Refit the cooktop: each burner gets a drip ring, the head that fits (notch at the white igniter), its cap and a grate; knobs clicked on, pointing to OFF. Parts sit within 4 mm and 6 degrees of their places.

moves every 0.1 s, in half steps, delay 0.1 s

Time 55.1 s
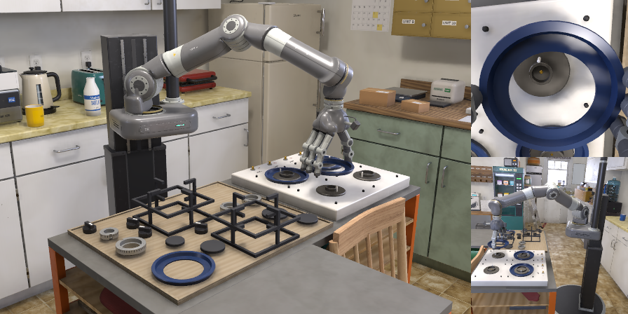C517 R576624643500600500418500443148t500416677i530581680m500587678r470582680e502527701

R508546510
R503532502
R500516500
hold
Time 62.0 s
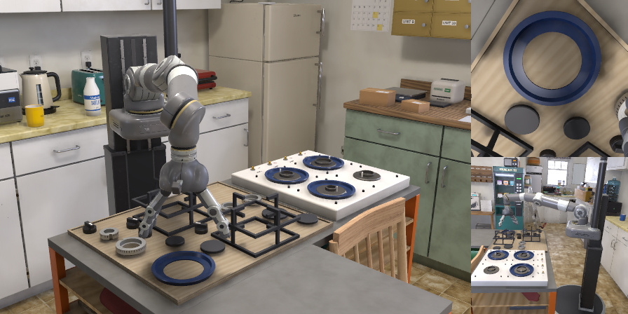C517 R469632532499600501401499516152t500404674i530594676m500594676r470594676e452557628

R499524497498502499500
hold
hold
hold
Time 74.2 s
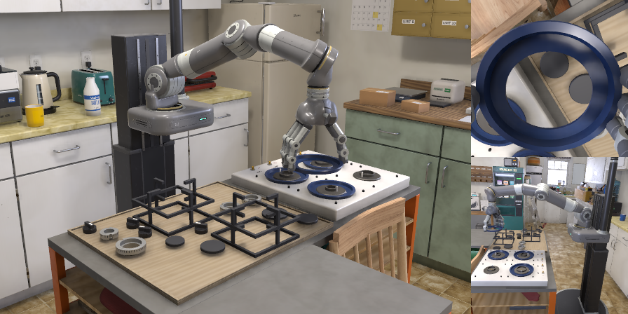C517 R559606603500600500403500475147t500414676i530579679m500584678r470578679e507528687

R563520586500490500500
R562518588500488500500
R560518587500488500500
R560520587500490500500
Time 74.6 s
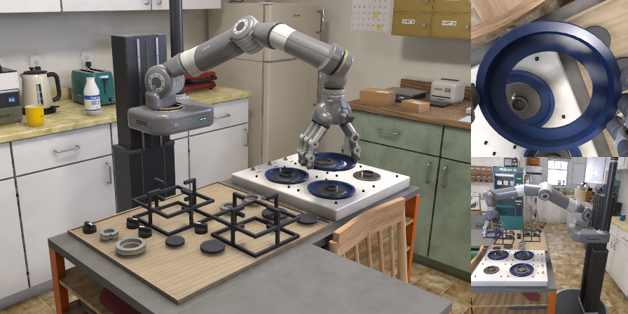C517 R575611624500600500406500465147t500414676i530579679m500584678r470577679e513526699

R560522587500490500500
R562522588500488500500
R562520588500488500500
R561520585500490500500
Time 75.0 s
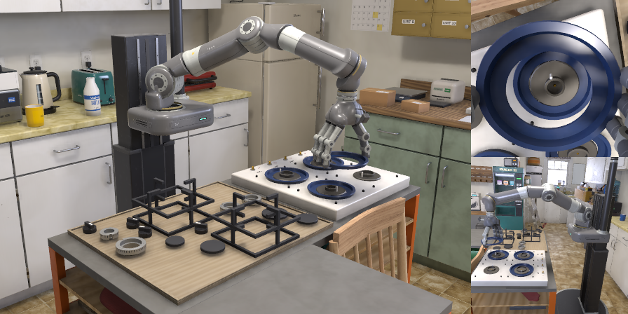C517 R587615641500600500409500459147t500414676i530579679m500584678r470578679e517529709

R560522584500490500500e522528538
R561524585501488498500e522532538
R562526588501488498500m500479504e520532533
R560528584501490498500
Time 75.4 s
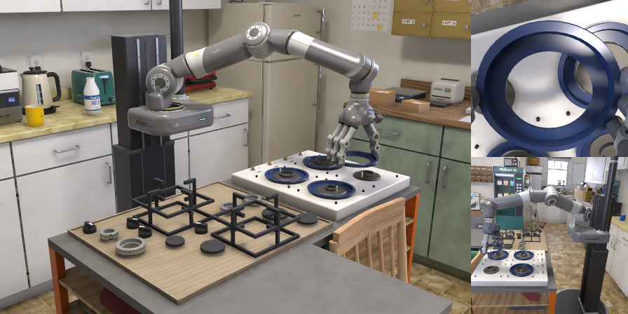C517 R601620660500600500413500451147t500414676i530579679m500584678r470577679e522535717

R555532576501490498500
R546532567501490498500
R537532555500492500500
R525528536500494500500
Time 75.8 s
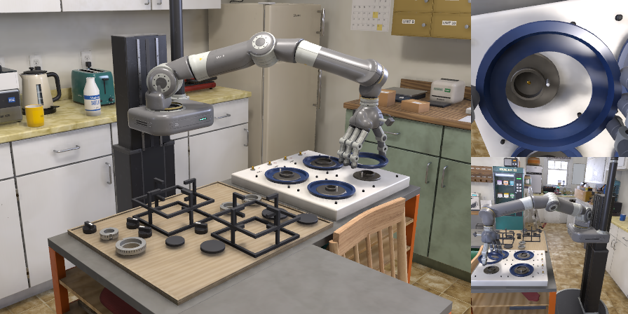C517 R613628677500600500417500444147t500414676i530579679m500584678r470577679e526545721

R514526520501496498500
R506514506
R502504501
R500498500
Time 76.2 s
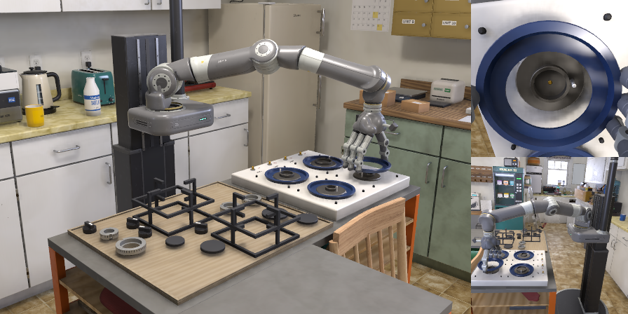C517 R615632680500600500418500443147t500414676i530579679m500584678r470577679e527548721

hold
R500500500
R498514499
R494530499
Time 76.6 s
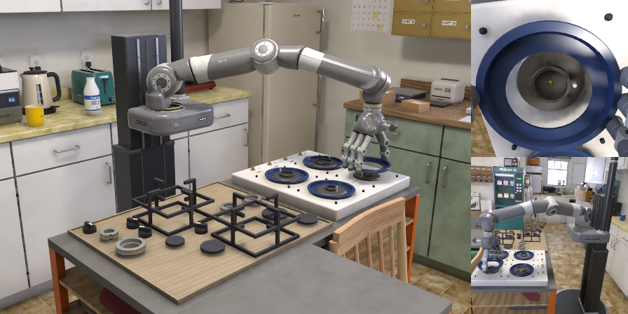C517 R615633680500600500418500443147t500414676i530579679m500584678r470577679e527548721

R496534500
R500530500
R501520498
R498512499
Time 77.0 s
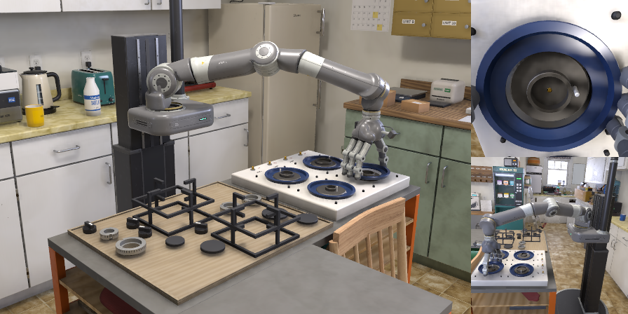C517 R615640680500600500418500443147t500414676i530579679m500584678r470577679e527551721

R498504499
R500504500
R500506500
hold
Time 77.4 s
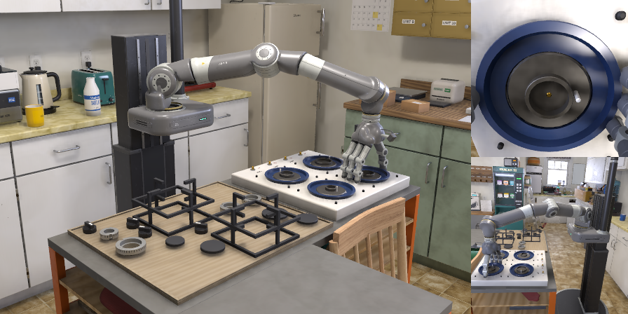C517 R615641680500600500418500443147t500414676i530579679m500584678r470578679e527551721

hold
Rt500518505i500492502m500483504r500496501
Rt500507502i500497501m500494502r500499500
Rt500499500i500501500m500501500r500501500
Rt500498500i500502500m500502500r500502500
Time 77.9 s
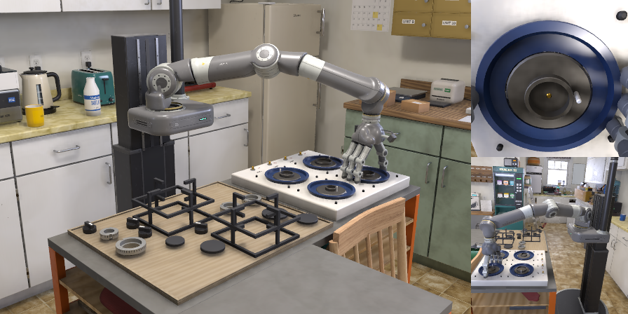C517 R615642680500600500418500443151t500411676i530580679m500585678r470578679e527551721

Rt500497500i500503500m500503500r500504500
Rt500497500i500504500m500504500r500505500
Rt500494498i500511498m500508497r500515497
Rm500505498r500516496
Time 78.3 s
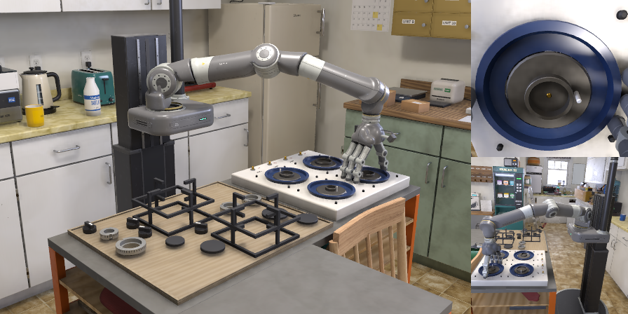C517 R615642680500600500418500443152t500407675i530587678m500590677r470585679e527551721

Ri500507498r500513497
Rm500501500r500503499
R500496500t500506501i500496501m500499501r500494502
R500480500t500516502i500488501m500490502r500485502
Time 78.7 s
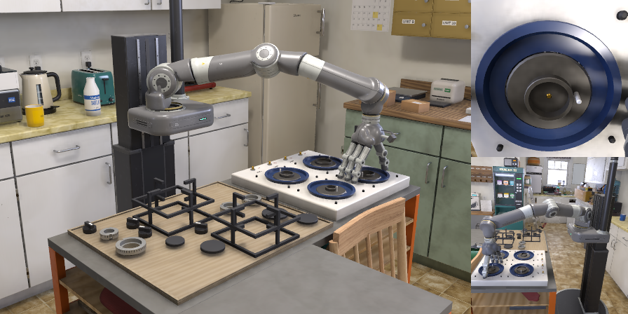C517 R615641680500600500418500443152t500406674i530592677m500594676r470594676e527551721

R497464498499498502500t500515502i500490501m500489502r500487502
R481456493499486502500t500511500i500488500m500489501r500488500
R464458486500474500500t500507500i500488500m500488500r500488500
R450464478500468500500t500505500i500489500m500489500r500489500
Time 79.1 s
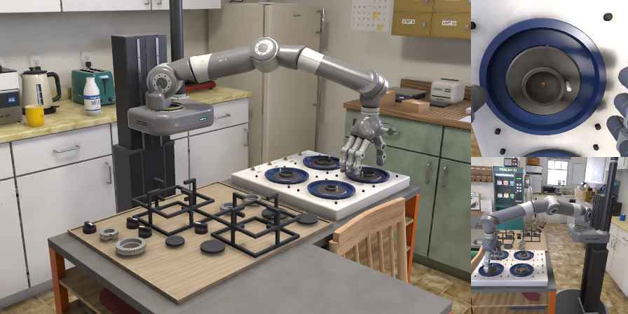C517 R611633678500600500424500435132t500422676i530575678m500578678r470576678e525542723

R443476475500468500500t500504500i500489500m500489500r500488500
R440486476502468501500t500504500i500488500m500489500r500488500
R439490473501468503500t500506500i500488500m500489500r500488500
R437492472499468502500t500508500i500488500m500489500r500488500
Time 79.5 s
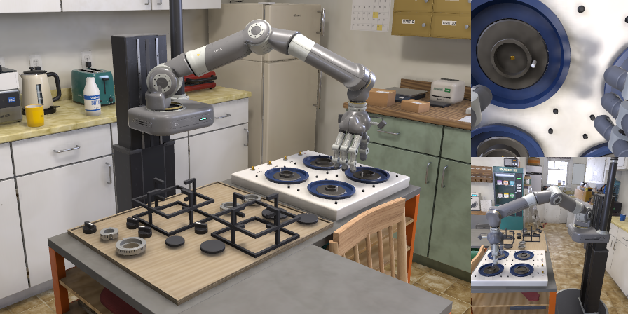C517 R598629673500600500443500418113t500427676i530561678m500564678r470561678e520528724

R437494472499468502500t500509500i500488500m500489500r500488500
R437496472499468502500t500510499i500495500m500489500r500495500
R438498471500470500500t500510499i500495500m500495500r500495500
R438498471500470500500t500511500m500495500e476464490
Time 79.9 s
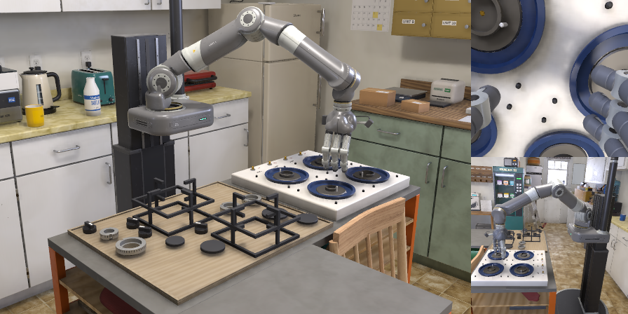C517 R584629667501600500465500406091t500438676i530551678m500552678r470551678e513517721

R439498473499470502500t500511500r500497500
R439498473499470502500t500501500m500498500
R437500472501470503500t500508500i500494500m500494500r500494500
R436500471502470501500t500501500i500499500m500499500r500499500
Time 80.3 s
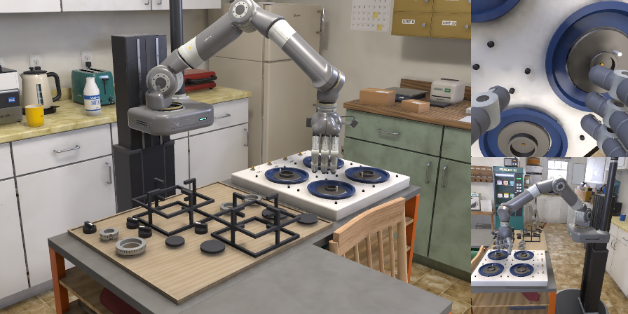C517 R570628661500600500488500401080t500445676i530547678m500548678r470547678e507509718

R437500472500470500500t500509499i500496499m500496499r500496499
R439500473500470500500t500502500i500502500m500501500r500502500
R439502473501470503500
R438502471499470502500
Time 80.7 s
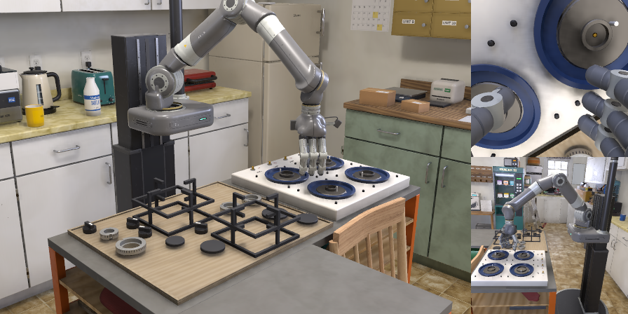C517 R555629654500600500515500401074t500450676i530547678m500547678r470547678e500503713

R437502472500468500500
R436502474502468501500m500501500
R437502472502470501500
R440504472500470500500
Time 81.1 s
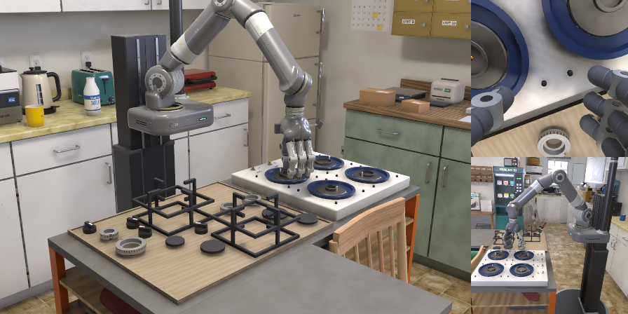C517 R541629648500600500538500408075t500450676i530548678m500548678r470547678e493498707

R439504473500470500500
R439504473500468500500
R437506472499468502500
R439508473499468502500
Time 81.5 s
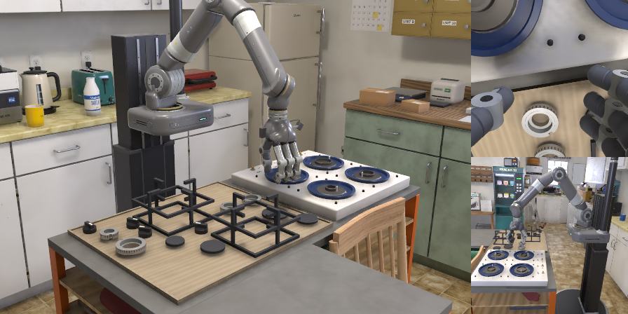C517 R528631642500600500560500420075t500450676i530548678m500548678r470547678e486495702

R439510473500468500500
R439514473500468500500
R442518473500468500500
R457524482502474501500
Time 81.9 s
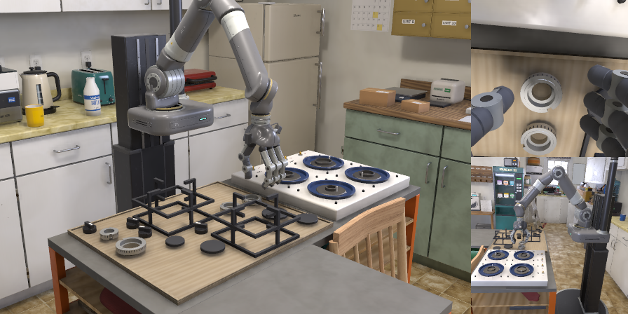C517 R516633637501600500576500435075t500450676i530548678m500548678r470547678e479494696

R472526488500482500500
R486516492499490502500
hold
R499500502500500500500
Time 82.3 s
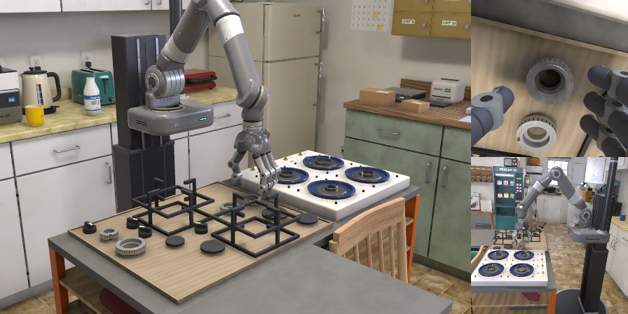C517 R512637635500600500582500443075t500450676i530548678m500548678r470547678e479495693

hold
R500502500
R503512499
R503526499
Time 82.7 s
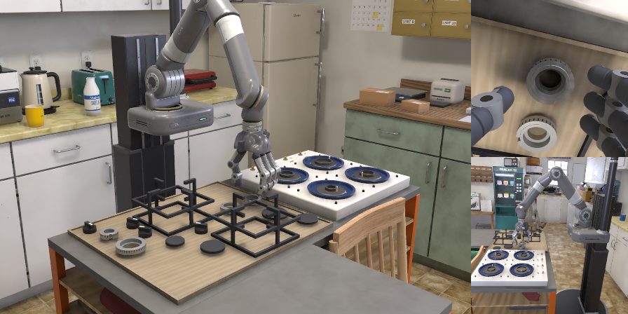C517 R512638635500600500582500442075t500450676i530548678m500548678r470547678e479495692

R500538500
R500544500
R500538500
R500526500
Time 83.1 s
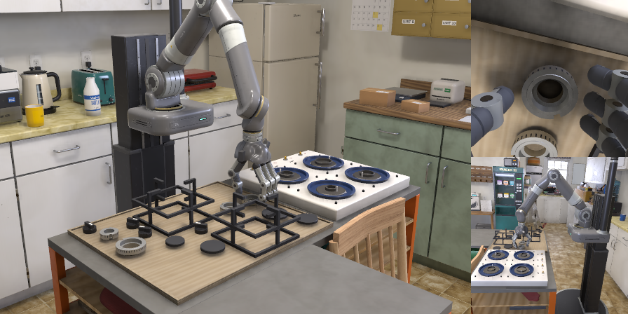C517 R513647635500600500582500442075t500450676i530548678m500548678r470547678e482500688

R500512500
hold
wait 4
R502500501
hold
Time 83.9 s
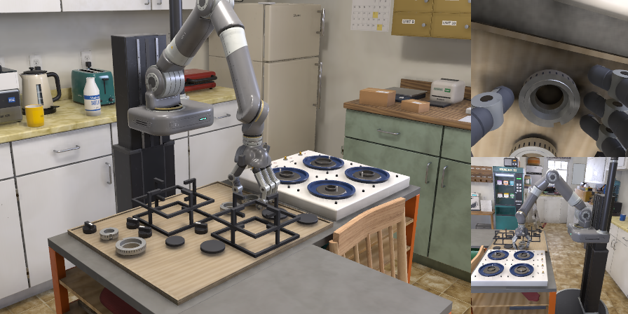C517 R513648635500600500582500442075t500450676i530548678m500548678r470547678e483501687

hold
hold
Rt500508500i500492500m500492500r500492500
Rt500512500i500488500m500488500r500488500
Rt500512500i500488500m500488500r500488500
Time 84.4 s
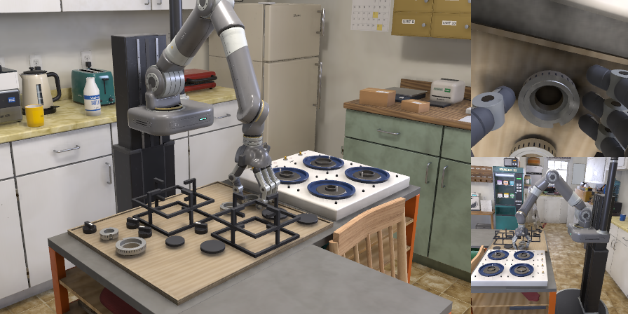C517 R513648635500600500582500442063t500455676i530541678m500541678r470541678e483501687

Rt500512500i500488500m500488500r500488500
Rt500499500i500488500m500500499r500488500
Rt500504499i500500499m500496499r500500499
Rt500512497i500500499m500492498r500500499
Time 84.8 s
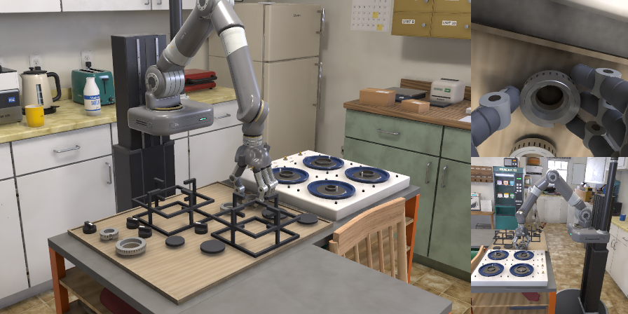C517 R513648635500600500582500442061t500457677i530529678m500541679r470530678e483501687

Rt500520495i500497498m500488498r500497498
Rt500520495i500494498m500486497r500494498
Rt500520495i500493499m500482497r500492498
Ri500494499
hold
Rm500481497
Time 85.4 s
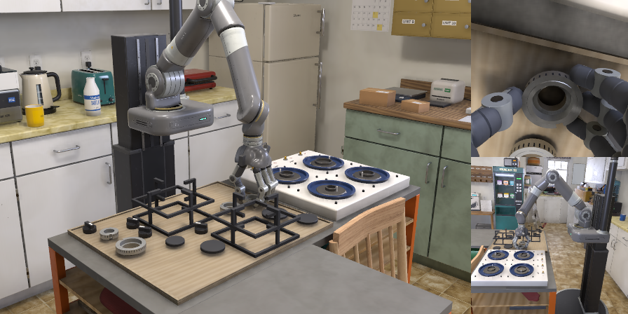C517 R513648635500600500582500442058t500461675i530529677m500542679r470531677e483501687

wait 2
R500490500
R502478501
R505462503500502500500
R515446506500504500500
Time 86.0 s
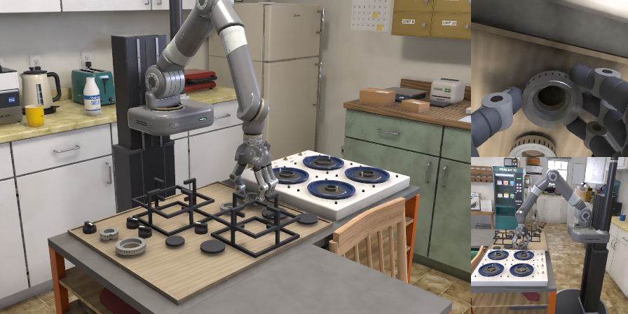C517 R513645636500600500582500442058t500461675i530529677m500542679r470530677e481498690

R537438515500508500500
R559440526500512500500
R579452535502514501500e524494546
R586464539502514501500
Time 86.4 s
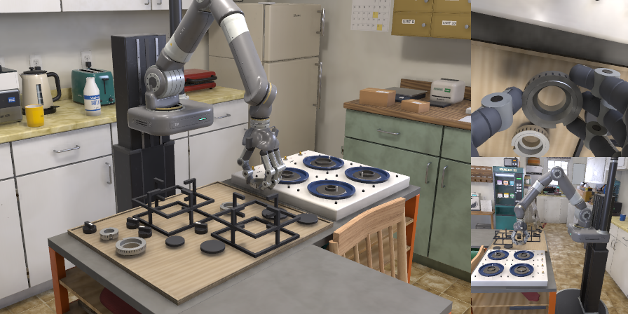C517 R525631641501600500576500435058t500461675i530529677m500542679r470530677e483495699

R590474540500514500500
R590478540500514500500
R591484542500512500500
R593486543500512500500
